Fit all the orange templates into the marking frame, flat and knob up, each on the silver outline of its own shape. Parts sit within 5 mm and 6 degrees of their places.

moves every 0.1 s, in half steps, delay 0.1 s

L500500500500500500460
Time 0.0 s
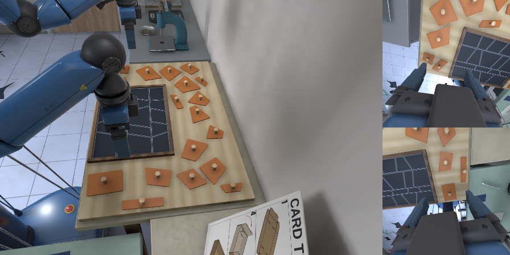C547 R465620346500600500520500402094e401587305 L450620465500600500521500402094e388582419

L502500496500500500460
L503498493500500500460
L510498481500500500460
L520500467500500500465
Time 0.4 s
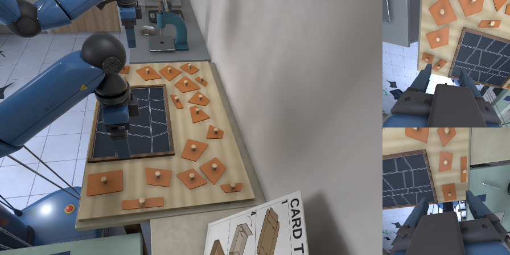C547 R465620346500600500520500402094e401587305 L451620463500600500521500402055e388582418

L527500457
L528500453
L526498459
L520498467
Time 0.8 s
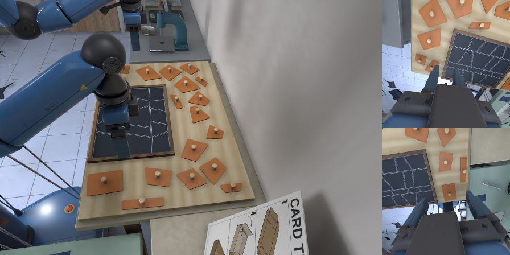C547 R465620346500600500520500402094e401587305 L457620453500600500521500402035e390582415

L514500478
L507500490
L503500497
hold
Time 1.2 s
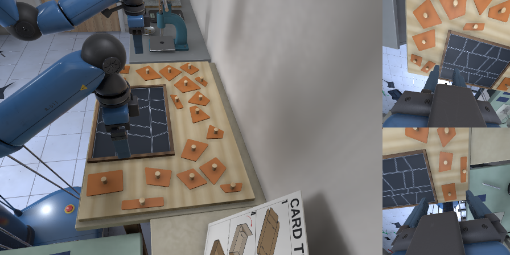C547 R465620346500600500520500402094e401587305 L459621450500600500521500402035e391582414

hold
L498498499
B502504499
B506514497
B512527495
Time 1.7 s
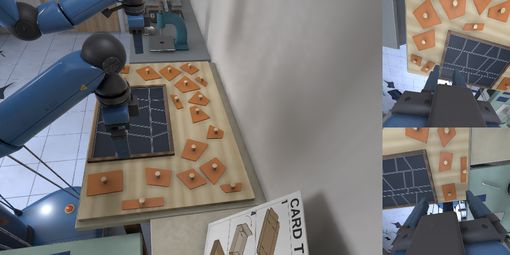C547 R465620347500600500520500402094e401587308 L459620451500600500520500402035e391582417

B517539492
B521548490
B523553490
B524553490
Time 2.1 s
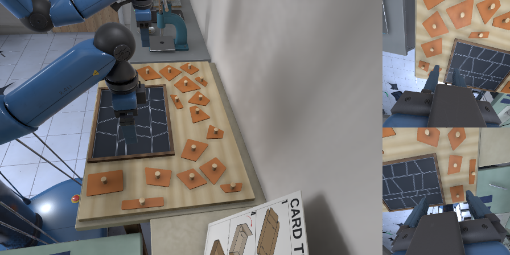C547 R469620363500600500518500402094e405587327 L466620467500600500518500402035e398582437

B523549490
B519542491
B514532493
B508519496
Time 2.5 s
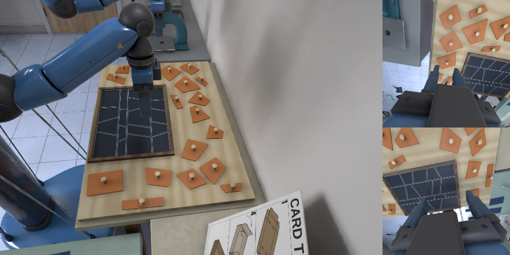C547 R475620383500600500515500401094e409587346 L475621487500600500515500401035e405582456

hold
hold
hold
hold
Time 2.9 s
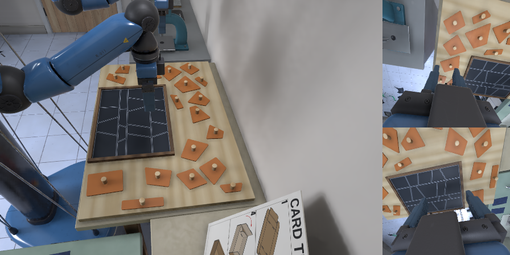C547 R476620385500600500514500401094e409587348 L476620489500600500515500401035e406582457

hold
hold
hold
hold
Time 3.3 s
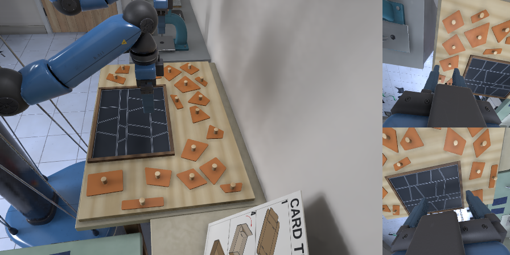C547 R476620385500600500514500401094e409587348 L476621489500600500515500401035e406582457

hold
hold
R499502497 L499500497
R500510500e500510500 L500510500e500510500
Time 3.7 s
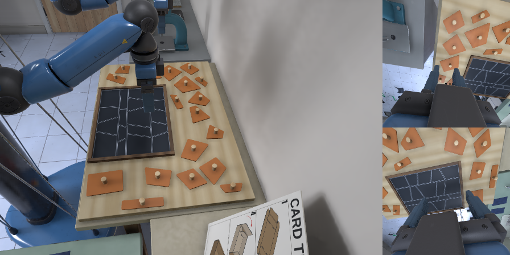C547 R476620384500600500514500401094e409587347 L476620489500600500515500401035e405582457

R501524503e500526500 L501526503e500526500
R501538503e500538500 L501540503e500538500
R500548500e498542499 L500548500e498542499
R498550499e496542498 L498550499e498542499
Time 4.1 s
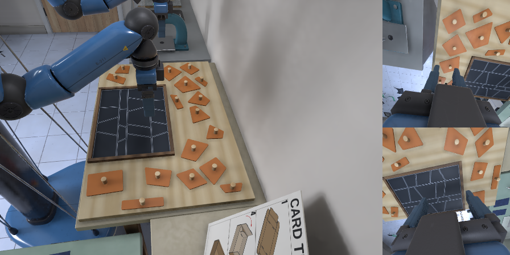C547 R476629385500600500514500401094e409594347 L476629489500600500515500401035e405590457

R498544499e498540499 L498544499e498540499
R500538500e500540500 L500538500e500540500
R500540500e500540500 L500538500e500540500
R500538500e500540500 L500538500e500540500
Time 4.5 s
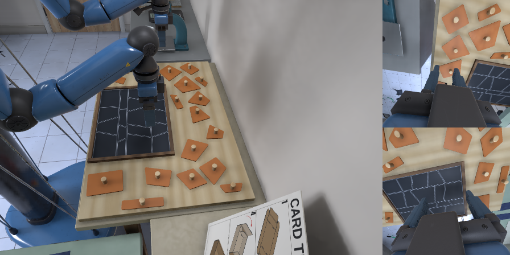C547 R476637385500600500514500401094e409603347 L476637489500600500515500401035e405598457

R500536500e500540500 L500538500e500540500
R500538500e500540500 L500540500e500540500
R500538500e500540500 L500536500e500540500
R500530500e502540501 L498528499e502540501
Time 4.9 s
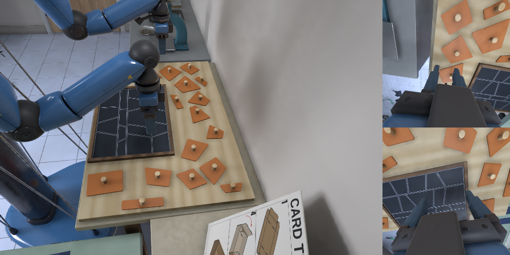C547 R476646385500600500514500401094e409611347 L476646489500600500515500401035e405607457

R500514500e504528502 L500514500e502528501
hold
hold
hold
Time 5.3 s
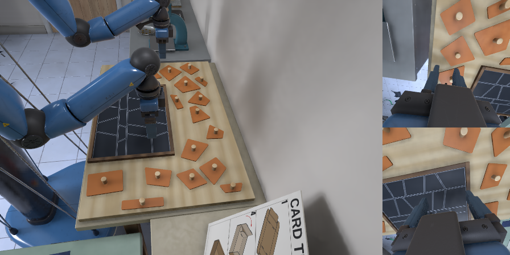C547 R476648385500600500514500401094e410615348 L476649489500600500515500401035e406611457

hold
R505506498500496500460
R515510495500490500460
R535518489500476500460
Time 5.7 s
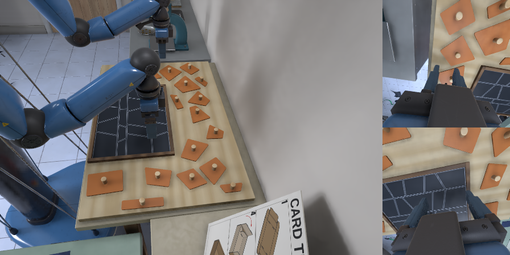C547 R477649384500600500517500401094e410615348 L476649489500600500515500401035e406611457

R558524481500460500500
R575522475500448500460
R585516473500442500471
R586508471501442498500
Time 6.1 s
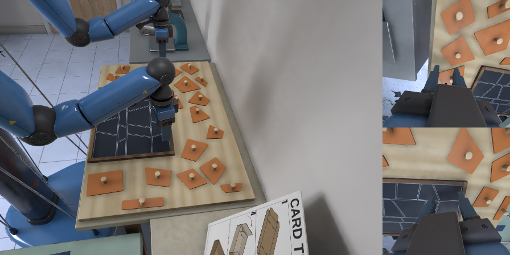C547 R490654380499600500547501412042e421611349 L476649489500600500515500401035e406611457

R581502473499444497500
R568502479499452497500 L498500499
R553504483500464500500
R533506490500476500500
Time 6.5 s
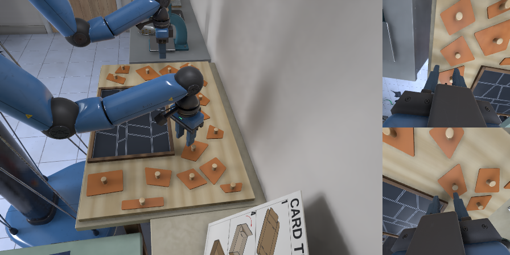C547 R507655375500600500577500436035e432606350 L476649489500600500515500401035e405611457

R518506494501486498500
R508506497
hold
R500500500498500499500
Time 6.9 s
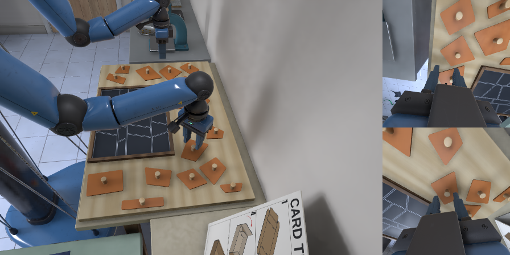C547 R510656373500600500583501444035e434605350 L476649489500600500515500401035e405611457

hold
hold
hold
R502512501
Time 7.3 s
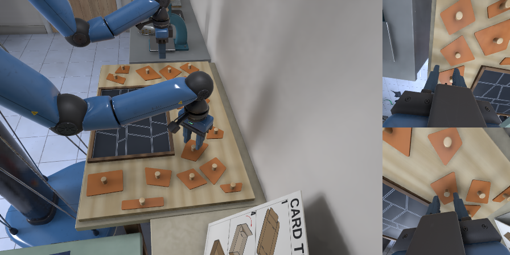C547 R510657374500600500583500444035e434605350 L476649489500600500515500401035e405611457

R504524502
R502528501
R502526501
R500520500
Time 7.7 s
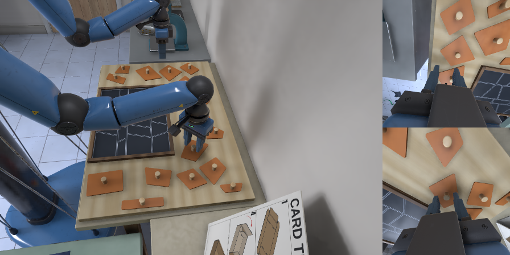C547 R511662374500600500583500444035e435604350 L476649489500600500515500401035e406611457

R500512500500500500465
hold
hold
hold
